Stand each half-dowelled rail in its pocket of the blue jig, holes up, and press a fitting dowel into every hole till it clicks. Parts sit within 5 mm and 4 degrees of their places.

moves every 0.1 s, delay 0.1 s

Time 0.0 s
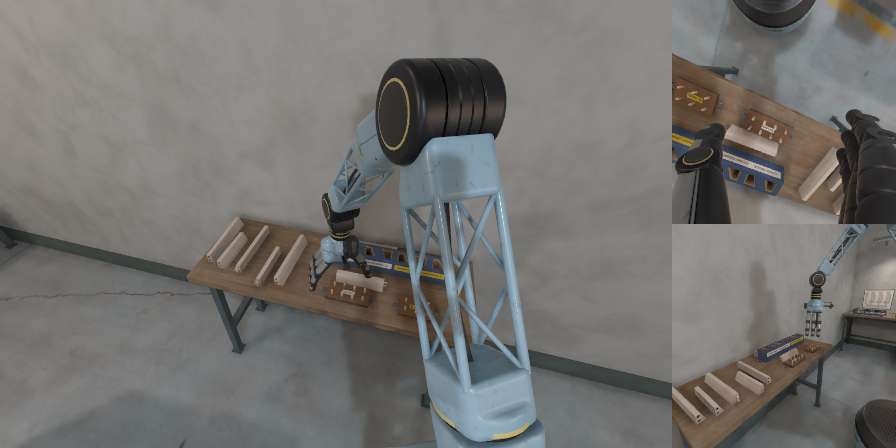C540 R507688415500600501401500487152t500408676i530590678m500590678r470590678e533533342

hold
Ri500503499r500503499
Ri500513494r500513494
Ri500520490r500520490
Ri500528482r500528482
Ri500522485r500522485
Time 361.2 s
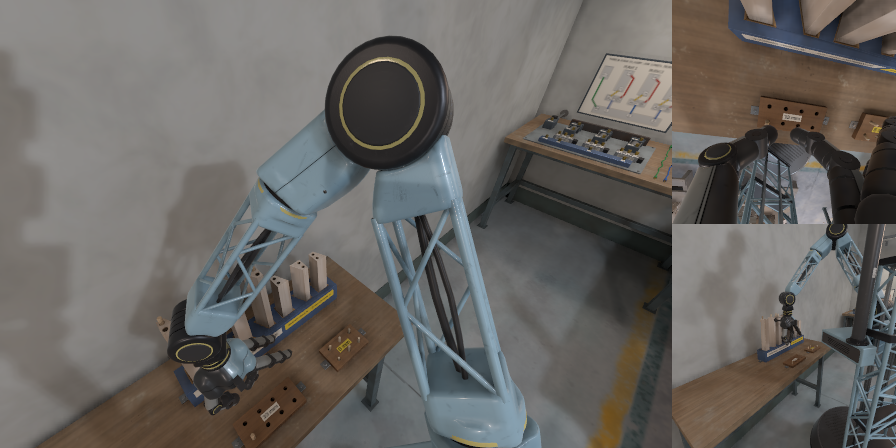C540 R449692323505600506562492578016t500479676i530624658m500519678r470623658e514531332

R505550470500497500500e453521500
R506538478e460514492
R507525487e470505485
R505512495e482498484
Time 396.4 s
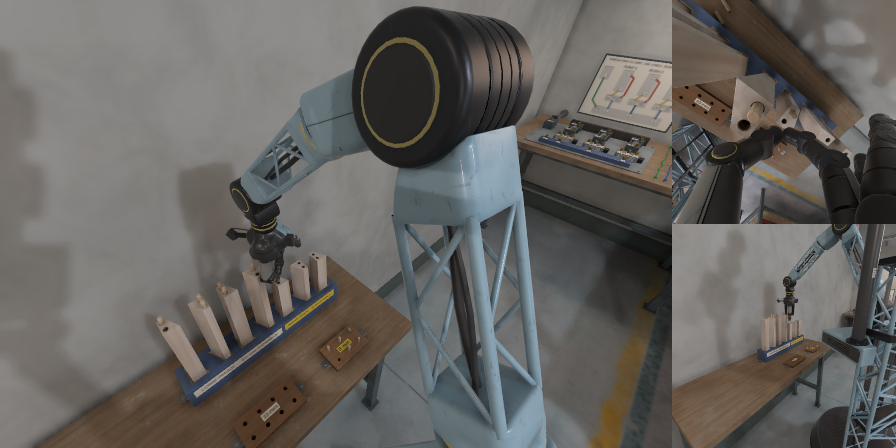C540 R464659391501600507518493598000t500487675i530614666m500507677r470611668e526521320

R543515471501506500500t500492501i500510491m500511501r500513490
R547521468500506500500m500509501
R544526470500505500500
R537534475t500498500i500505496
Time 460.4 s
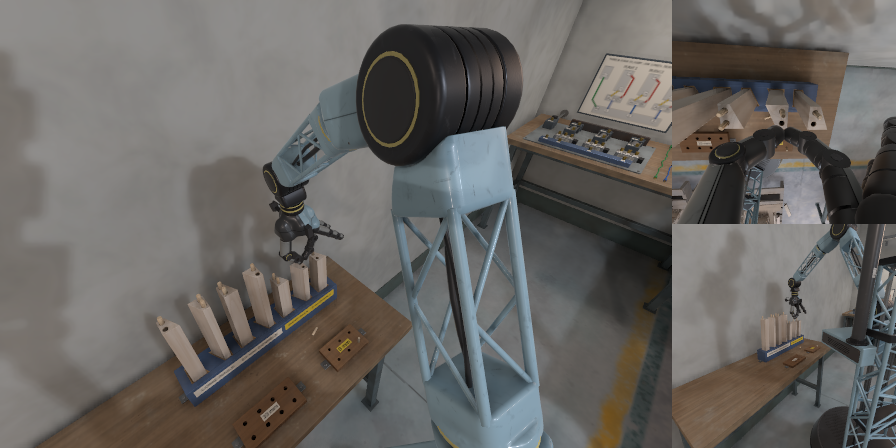C540 R479660408505600505573492568000t500490675i530622659m500508678r470622659e526524327

R501511499t500502499i500492506m500496499r500492506
R500510500t500501499i500492506m500497499r500492506
R500506500t500501499i500492506r500492505
Ri500494504r500494504
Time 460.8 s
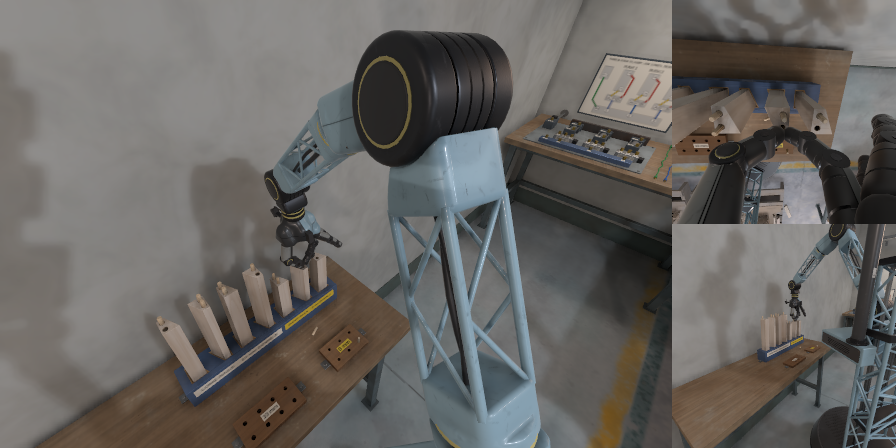C540 R479665408505600505573492568000t500489676i530613666m500508678r470613666e525526328

Ri500497501r500497502
Ri500500499m500497498
R500498500t500502499i500501499
R500491500r500501499
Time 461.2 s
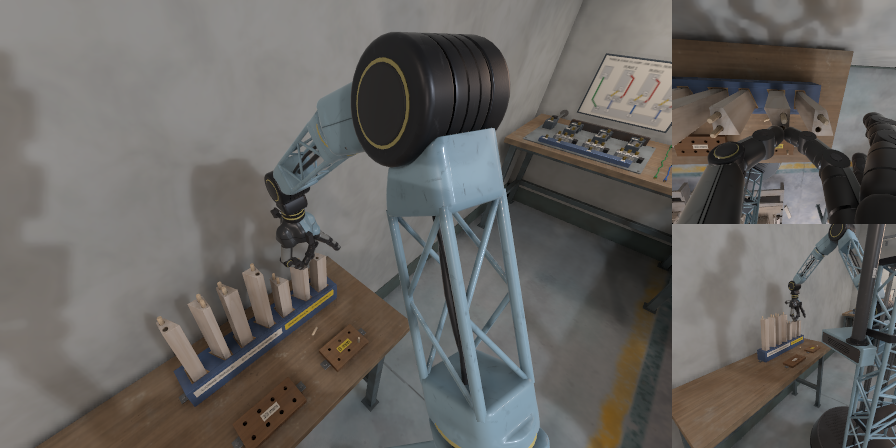C540 R479665408505600505573492568000t500489676i530609668m500508678r470609669e525525328

R501485499t500501499i500501500m500497499
R504486496t500497500i500505497m500502500r500506496
R510494490t500492500i500511492m500508500r500512491
R521508482t500489500i500514489m500512500r500514490e512492491
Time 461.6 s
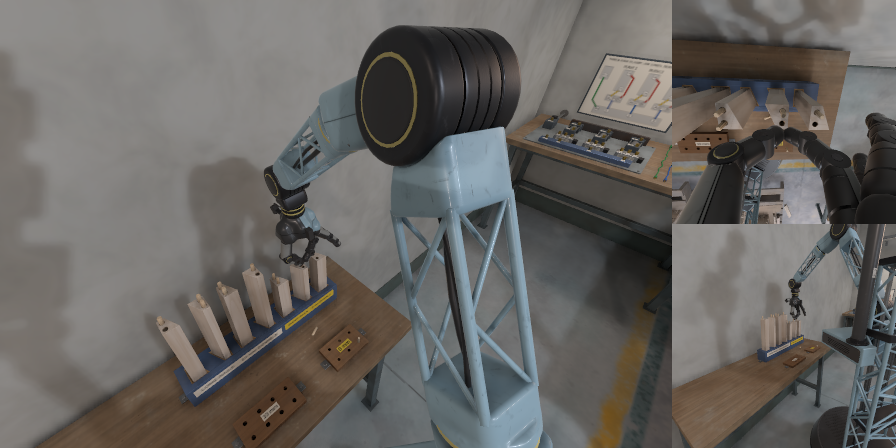C540 R480660408505600506573492568000t500488675i530611668m500509678r470610668e527524326

R530521475500499500500t500491500
R537535472m500506501r500506495
R538545471t500498500
R539550472
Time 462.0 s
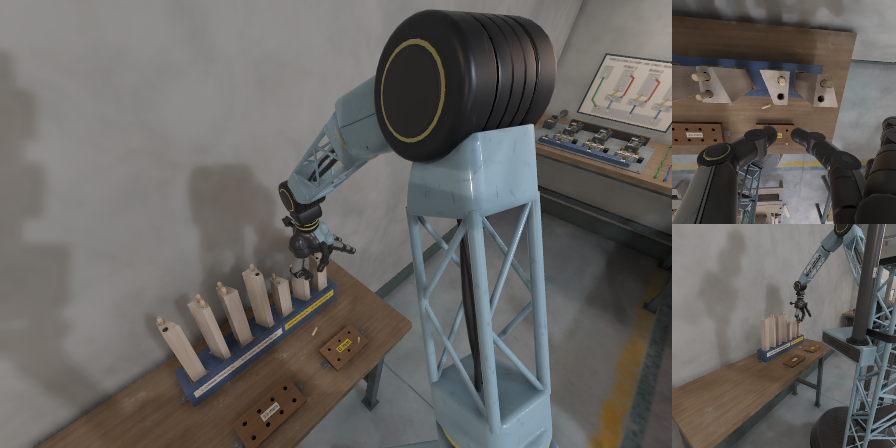C540 R492671397505600506573492568019t500478676i530624657m500520678r470624658e531521323

R539550472m500499500
R539550473t500501500
R538550473
R537549474
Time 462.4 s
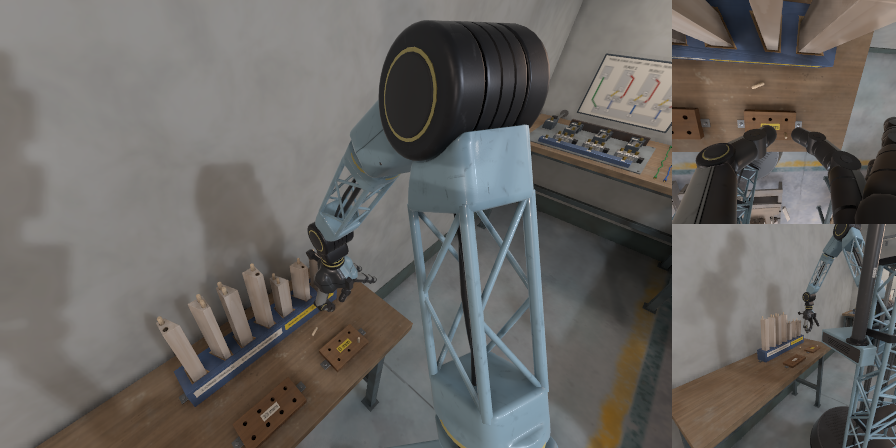C540 R506689388505600506573492568019t500478676i530625657m500520678r470625657e532524328

R533544476
R523533483m500499500
R514522490
R506511495
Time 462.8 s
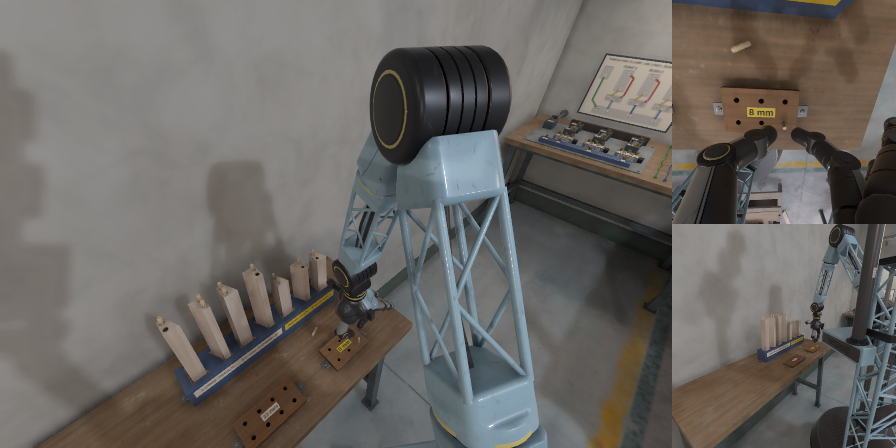C540 R520708378505600506573493568017t500479676i530625657m500519678r470625657e529531338

R503505498
R501502499
hold
hold
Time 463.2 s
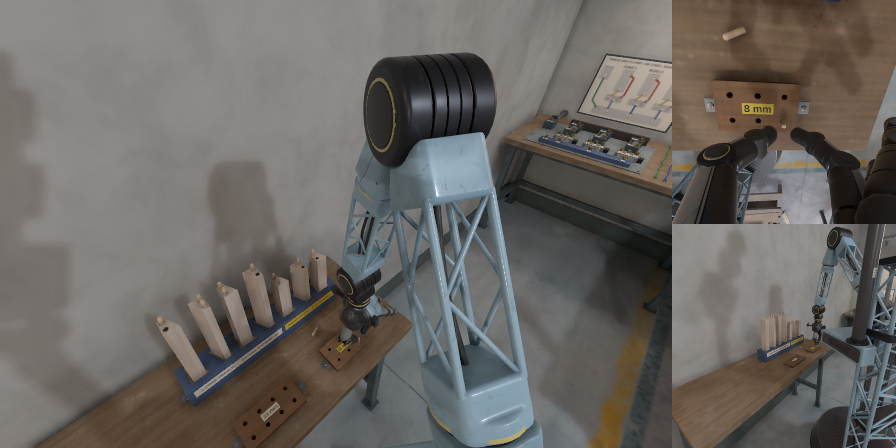C540 R521710377505600506573492568017t500479676i530625657m500519678r470625657e528532339

hold
R500506501499501500500
R500512502
R500515502
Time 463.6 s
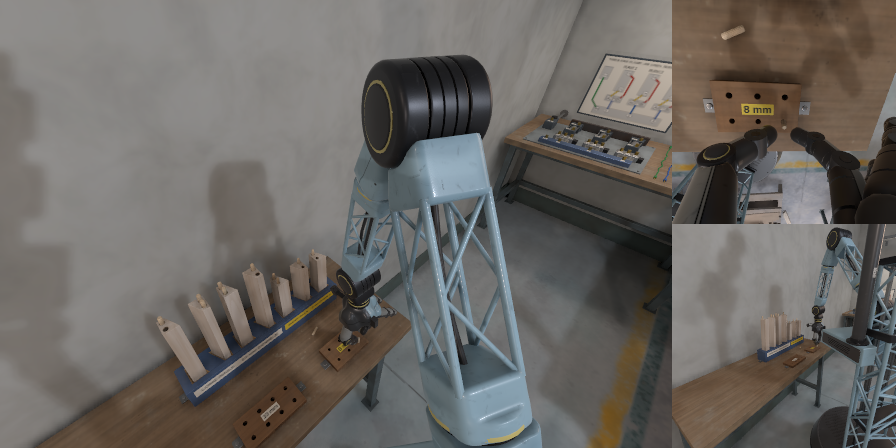C540 R521712377505600505573493568017t500479676i530625657m500519678r470625657e528533340

R500513501
R500509499
R501505500
R500501500
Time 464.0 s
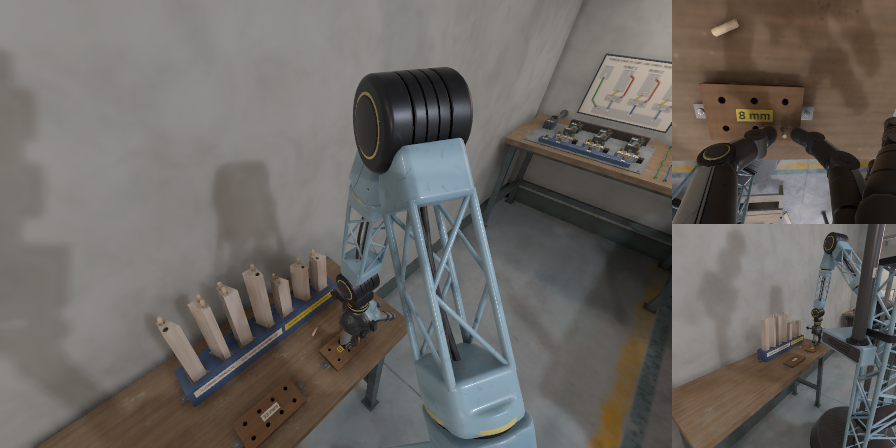C540 R521717377505600504573493568017t500479676i530625657m500519678r470625657e526537344

R500500500
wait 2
R501500500m500498499
Rt500502499i500497503m500495498r500497503
R501500501i500493506r500494505
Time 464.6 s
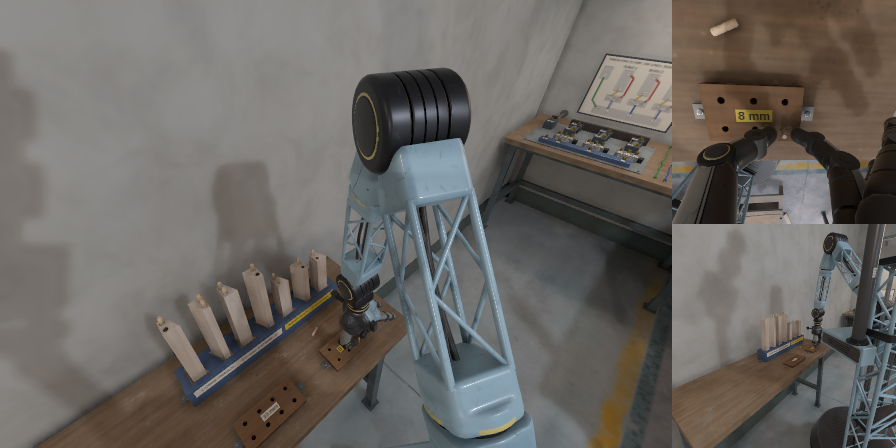C540 R521717378505600505573493568015t500479675i530625657m500517678r470625657e525537344

Rr500493506
hold
Rt500499501i500505495m500502501r500505496
Rt500502501m500499501
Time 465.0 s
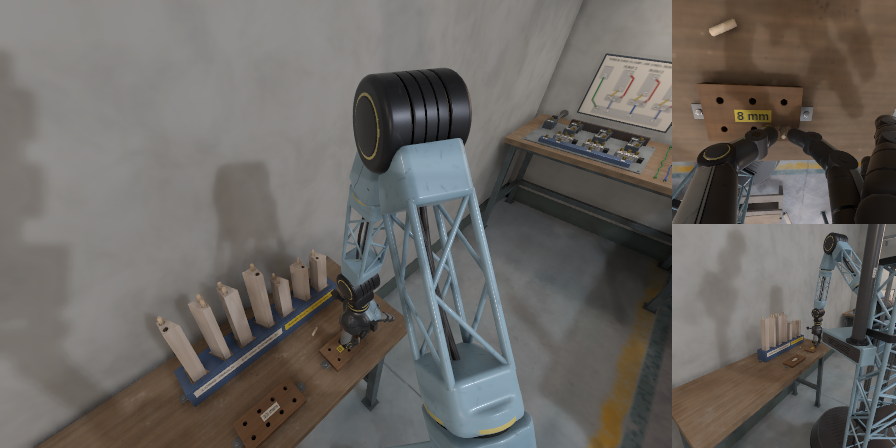C540 R521717378505600505573493568011t500480675i530619662m500514677r470619662e526537345

Ri500506495
Rt500504501m500497501
Rt500504500m500496500
Rt500505500m500496500
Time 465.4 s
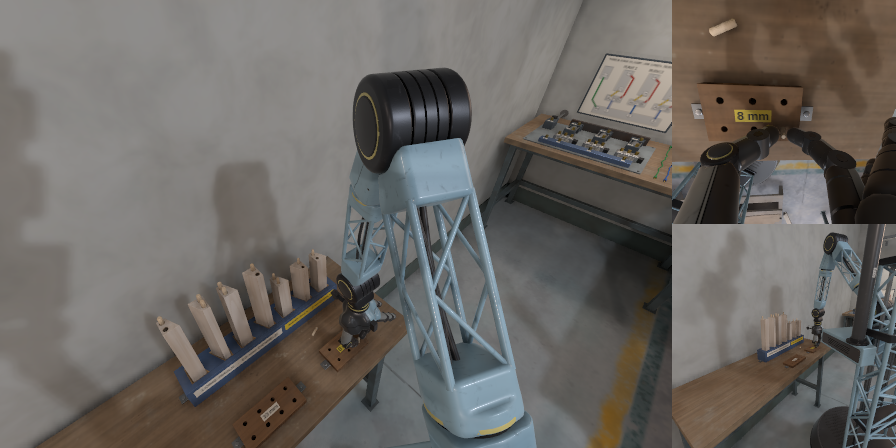C540 R521717378505600505573493568007t500483676i530625657m500513678r470623658e526537345

Rt500505500m500495500
Rt500502499i500499501m500497499r500501499
Rt500502499i500495504m500495498r500498502
Ri500493506r500496503
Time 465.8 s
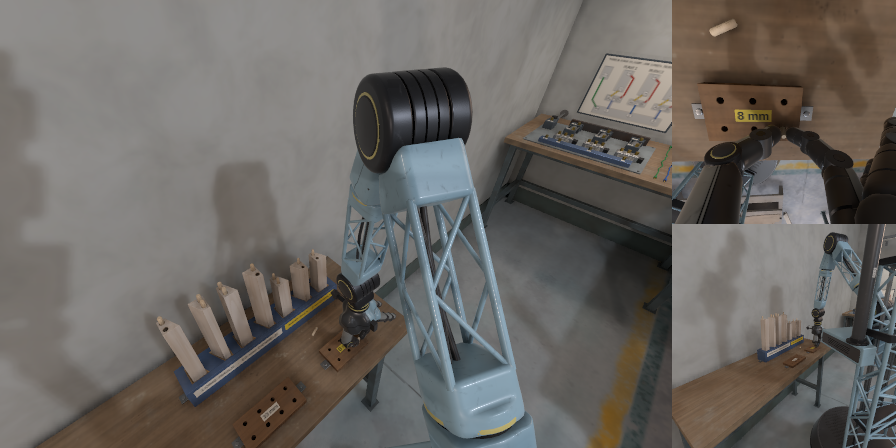C540 R521717378505600505573493568005t500484676i530624658m500512678r470623659e526537345

Ri500493506m500496498r500495504
Ri500492506
hold
hold
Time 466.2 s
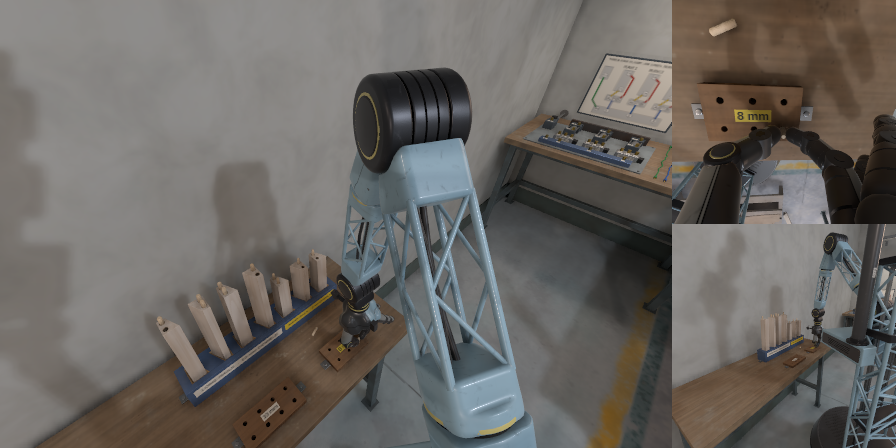C540 R521717378505600505573493568005t500484676i530614665m500512678r470614666e526537345

R500498500i500497502r500502498
R500496500
R500492500
R500488500e508491491
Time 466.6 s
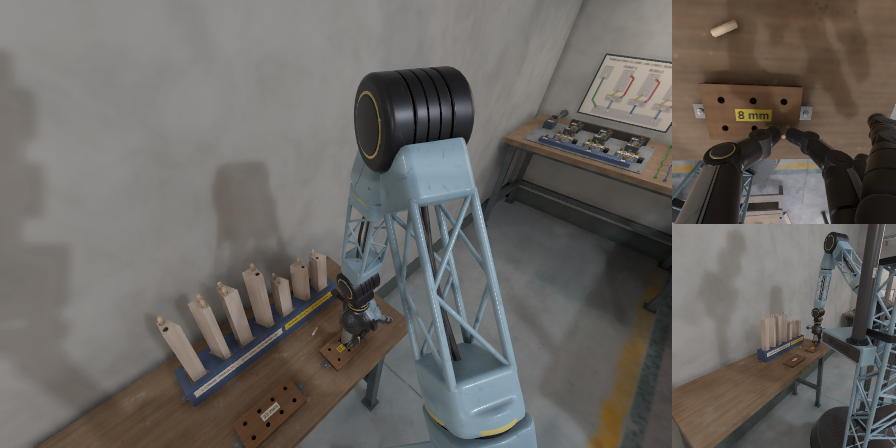C540 R521716378505600505573493568005t500484676i530612667m500512678r470612668e526536344

R500480500e513486486
R497473502e515483481
R488465508e514480476
R478459515e511481474
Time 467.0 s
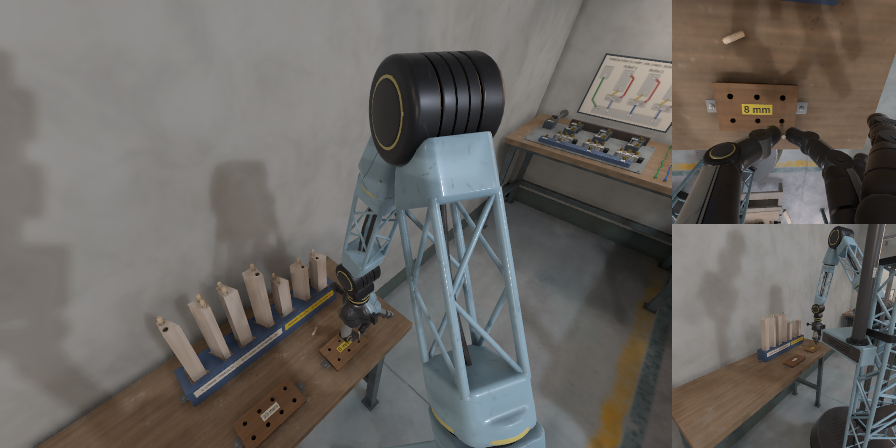C540 R519705379505600505573493568005t500484676i530612667m500512678r470611668e531529336

R469453522e508482474
R463448526e505485475
R461446527e502488478
R460446528e500490482
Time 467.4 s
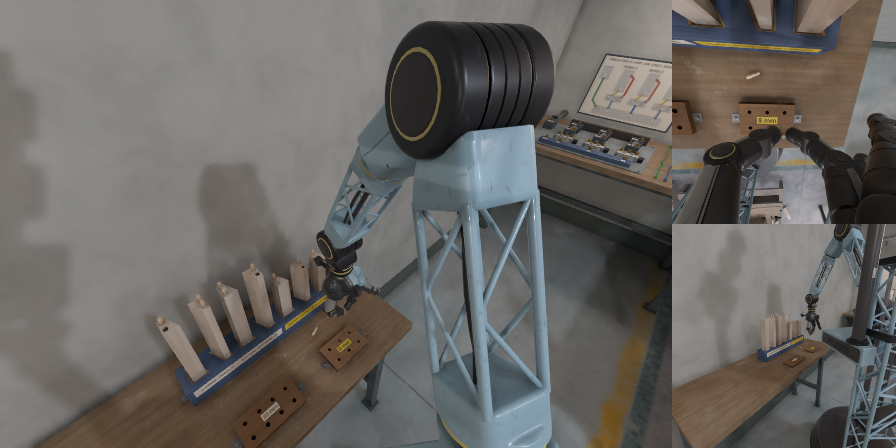C540 R508687387505600505573493568005t500484676i530612667m500512678r470611668e533523327

R460446528e498493487
R459448529e495496492
R457452530500499500500e492501499
R457460531e489505507
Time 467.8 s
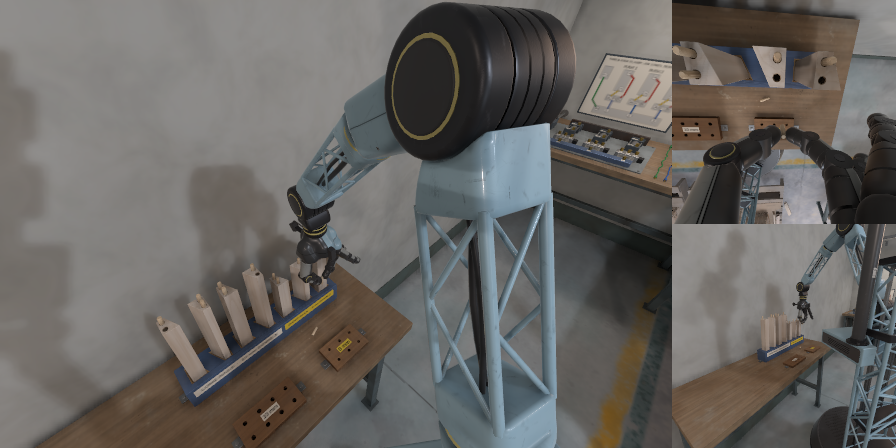C540 R491665398505600505573493568005t500484676i530612667m500512678r470611668e533520321

R463474528500500500500e488509512
R472486522
R486500511
R496508503
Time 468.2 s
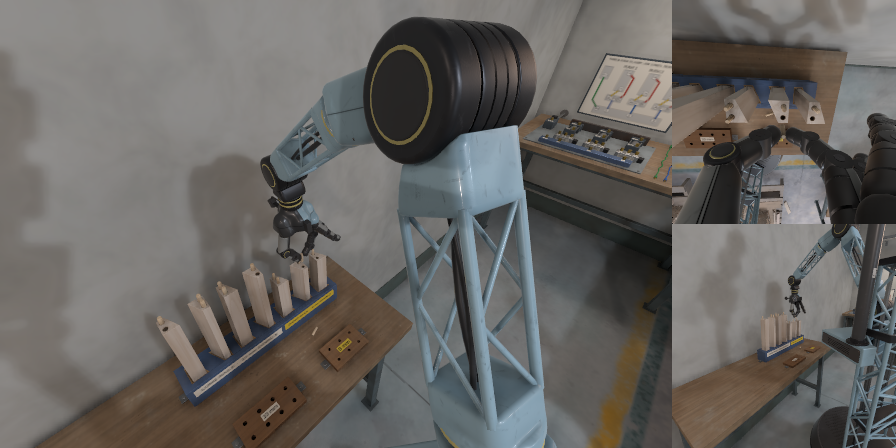C540 R478655408506600505573492568005t500484676i530612667m500512678r470611668e528523324

R502509499
R502505499
hold
R501502499
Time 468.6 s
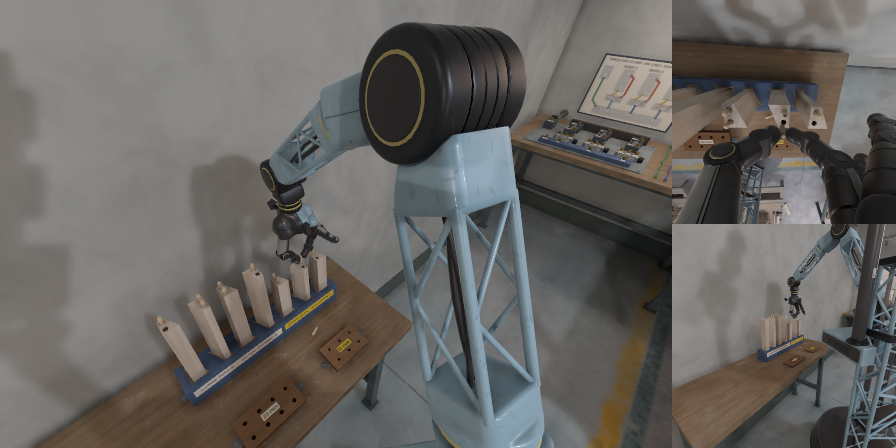C540 R478658408506600505573492568005t500484676i530612667m500512678r470611668e527524326

hold
hold
hold
R501502501501500501500
R502505503501500502500
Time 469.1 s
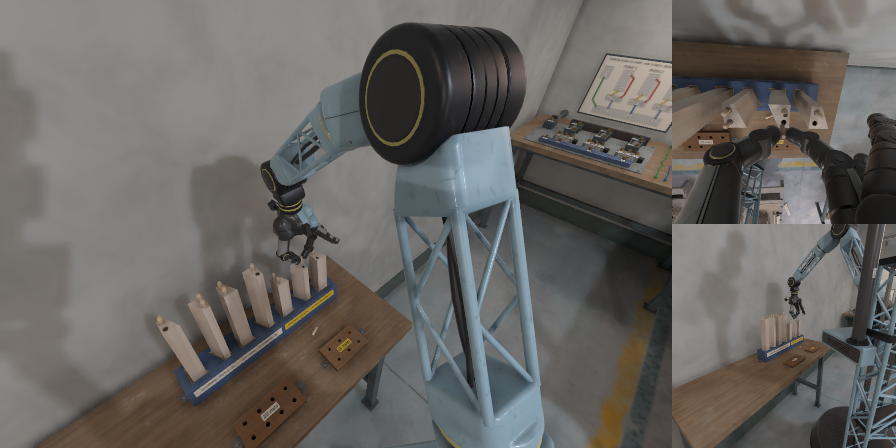C540 R478658408505600505573492568005t500484676i530612667m500512678r470611668e527524326

R502506502
R501505501500500501500
R500505499
R501505499
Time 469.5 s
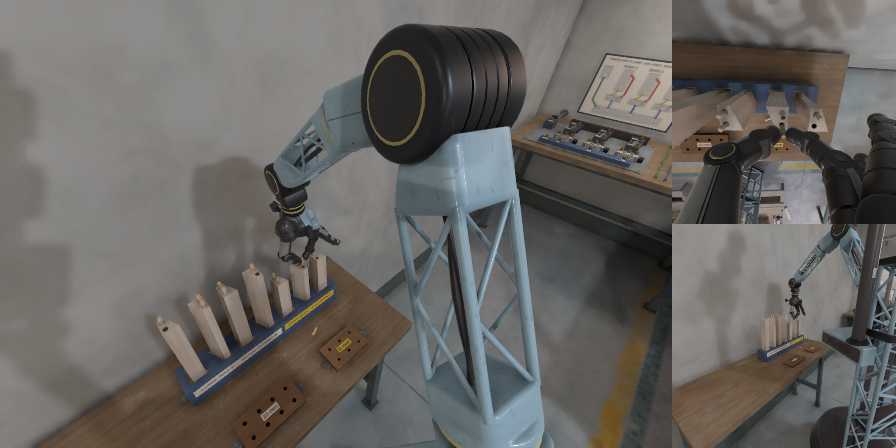C540 R479660409504600506573493568005t500484676i530612667m500512678r470611668e528524327

R502504499
R501502500
hold
hold
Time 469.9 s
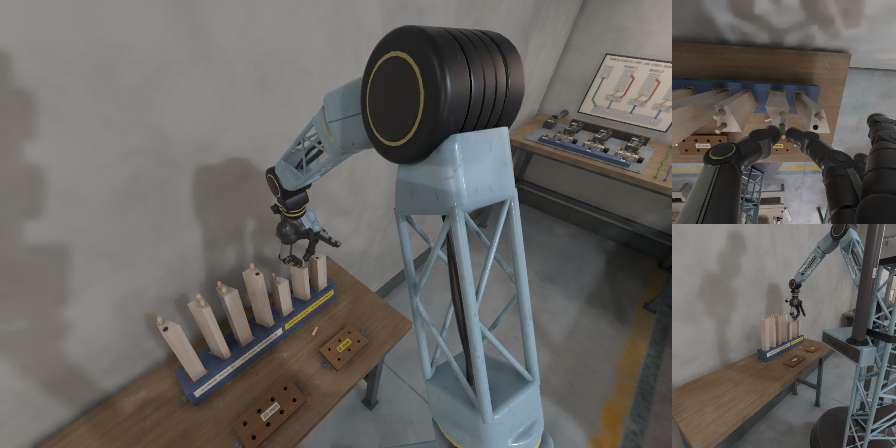C540 R479662409503600506573493568005t500484676i530612667m500512678r470611668e528524327

R500502499t500506497m500490495r500506495
R500503499t500513494i500497502m500481490r500505496
R500504499t500518492i500493504m500473486r500502498
R500504500t500513494i500495503m500480490r500501499
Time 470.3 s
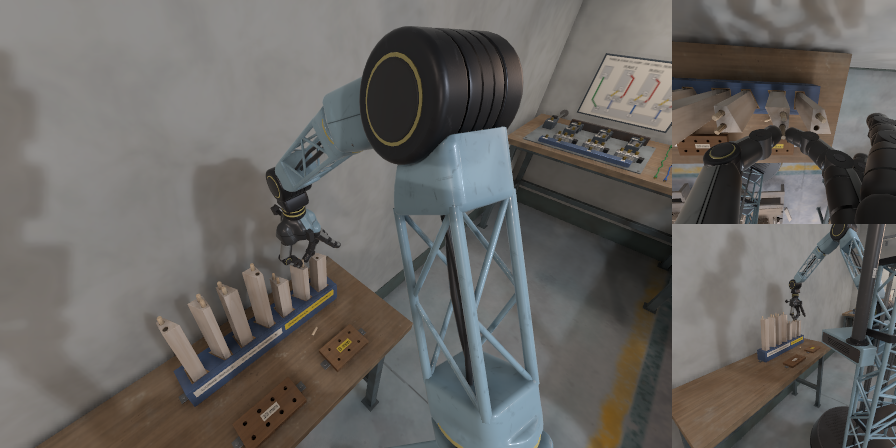C540 R479663408503600506573493568002t500485675i530609669m500511677r470610668e528525328

R501502500t500504499i500501500m500493498r500501499
R501500500t500499500i500505497m500501500r500503498
Rt500498500
R500500500t500498500m500501500r500504497
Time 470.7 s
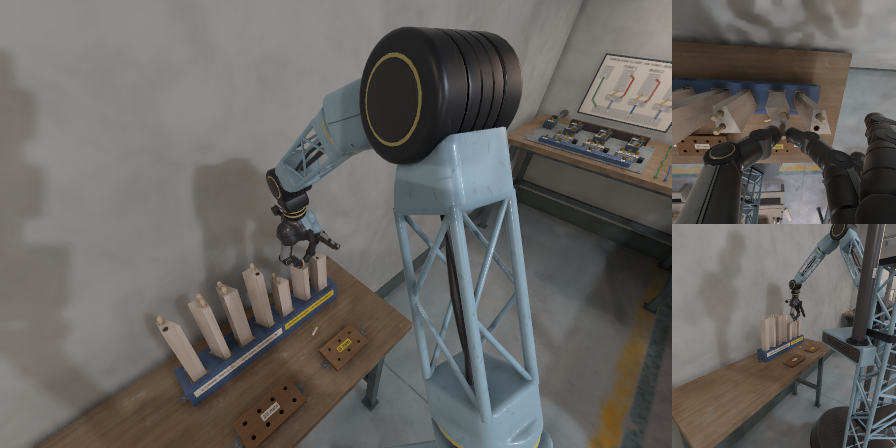C540 R479663408503600506573493568005t500484675i530610668m500512678r470607671e528525328

Rt500498500m500501500
Rt500497500m500503500
Rt500497500m500503500
R500496500t500498500i500502498m500503500r500507495
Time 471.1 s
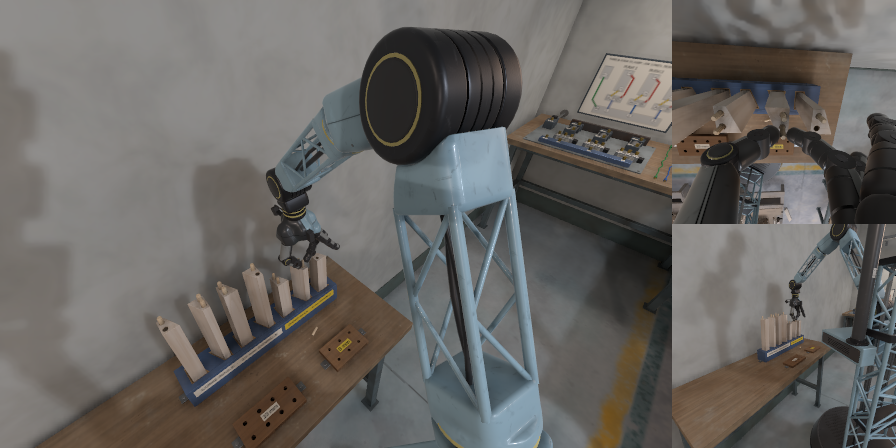C540 R479663408503600506573493568010t500481676i530611667m500515677r470606671e528525328

R499491500500500499500t500501501i500513490m500499501r500518486
R499487500499500498500t500504500i500513490m500496500r500518486
R499488500m500496500
R500493501t500505500m500495500
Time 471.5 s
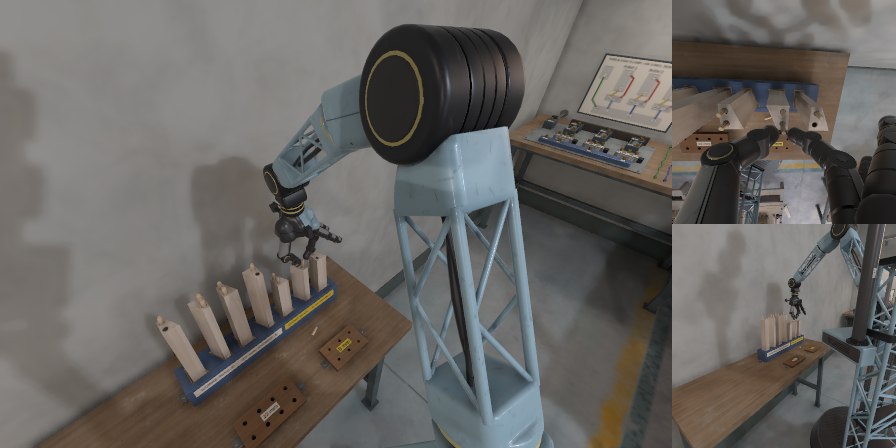C540 R479659408505600505573493568007t500483676i530623658m500513678r470622659e528524326

R501497500t500505500m500496500
Rt500505500m500496500
R500501500t500505500m500496500
R500504500t500502499m500496499
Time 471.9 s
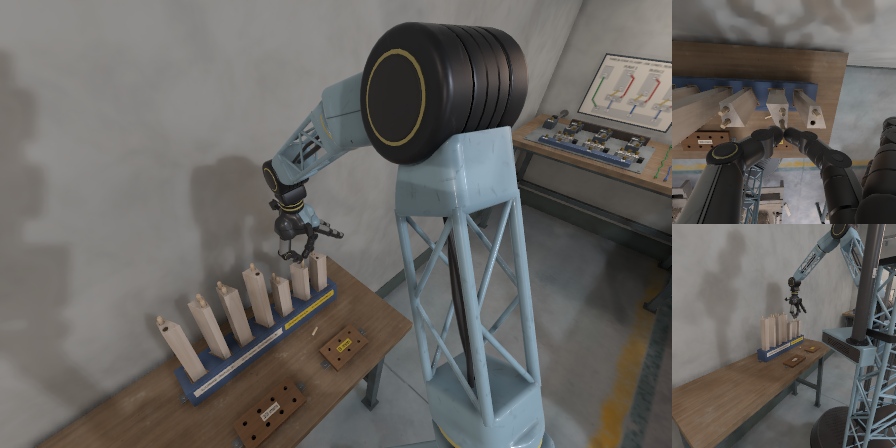C540 R479658408505600505573493568000t500488676i530624657m500509678r470624657e528524326

R500507500t500512495i500496503m500482492r500497502
R501510499t500516492i500493506m500476487r500491507
R501511499t500510496i500493506m500486493
R501514500t500505498i500492506m500492497r500492506
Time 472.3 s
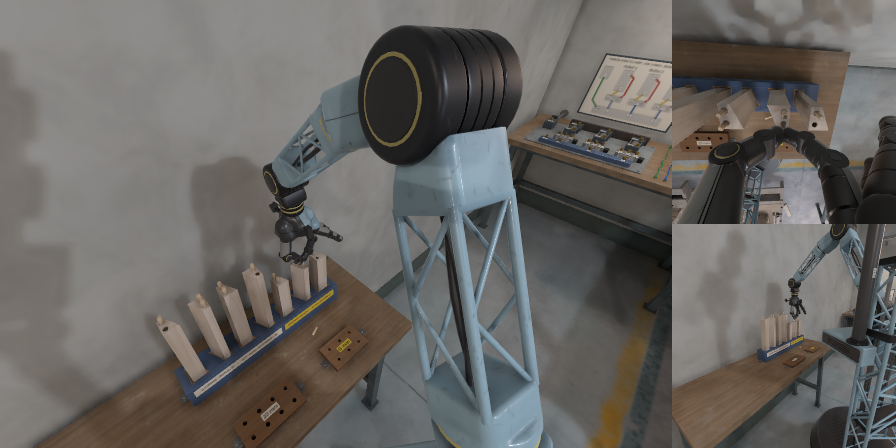C540 R479660408505600505573493568000t500490675i530620661m500506677r470619661e527524327

R501516500t500503499m500495498r500493505
R501515500i500497502r500497502
Ri500501499r500501499
Ri500503498m500494499r500504498
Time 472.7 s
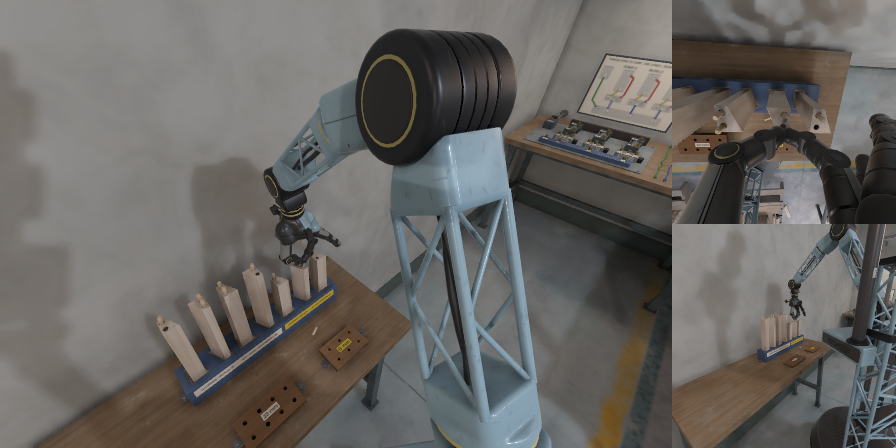C540 R479662409505600505573493568000t500491674i530614666m500507676r470613666e526525328

hold
R501508500
R501502500i500501499r500503498
R501495499
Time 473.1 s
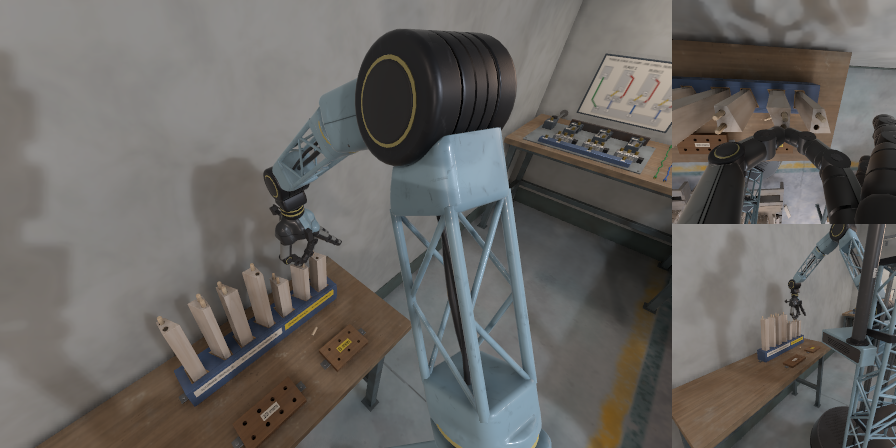C540 R479662409505600505573493568000t500491674i530616664m500507676r470617664e526525328

R503492496
R506493492r500503497
R510502484499501501500t500504499m500492497r500503498
R514513477t500505498i500499501m500491496r500502498
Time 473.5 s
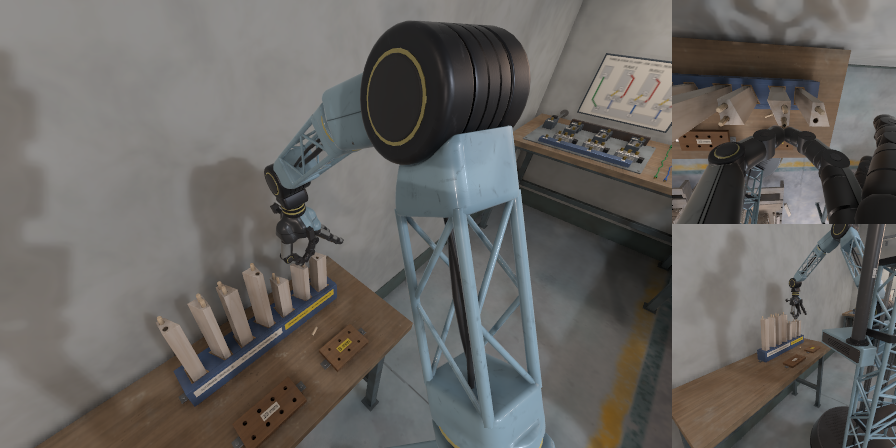C540 R481660405505600505573493568000t500489675i530617663m500508678r470617663e528523325

R516529472498501502500t500506497m500489495r500502498
R515541471498501502500t500507497i500498502m500488494e505503508
R510553472497500502500t500508497i500498502m500487494r500496503
R506554475498499503500t500509496i500497502m500486493r500495504
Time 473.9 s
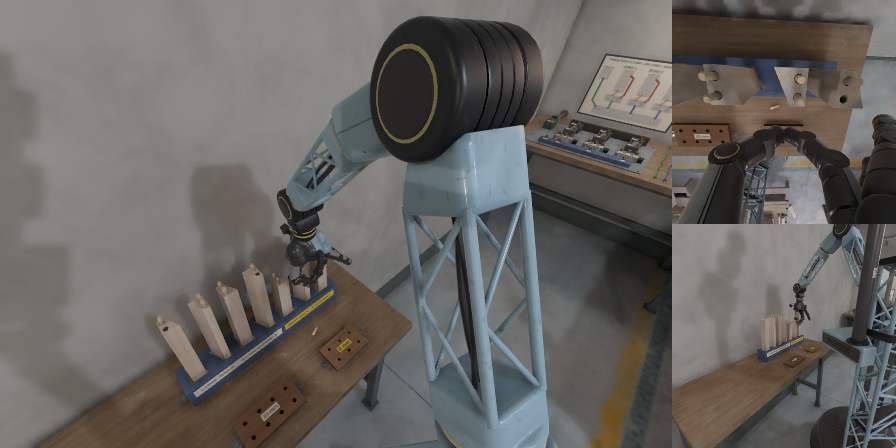C540 R486673395503600502574496567000t500489675i530616664m500508678r470619662e530523325

R502544480498499502500t500503499i500492505m500494497r500492506
R500529488499499501500t500501499i500495504m500497498r500492506
R499514494i500495503r500495503
Rt500501499i500498501r500498501
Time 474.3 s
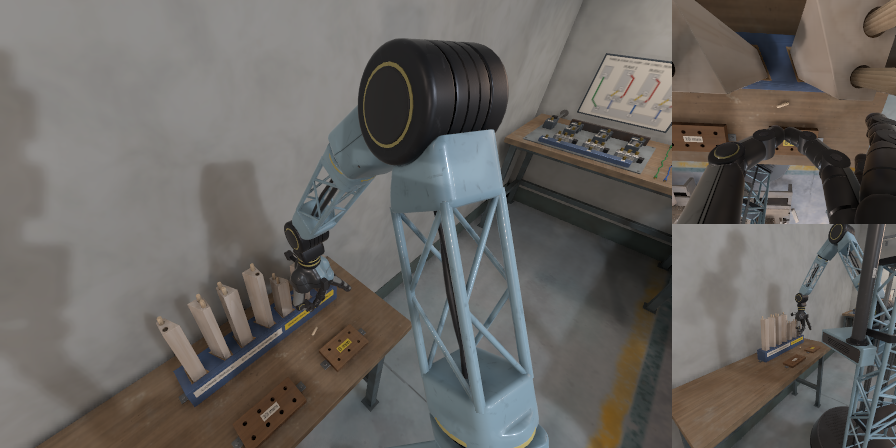C540 R487690388501600500573500568000t500489675i530610669m500509678r470610669e527528333

Ri500503498
Ri500502498m500496499
Rt500501500m500497499
Rt500492503i500501499m500509504r500502498
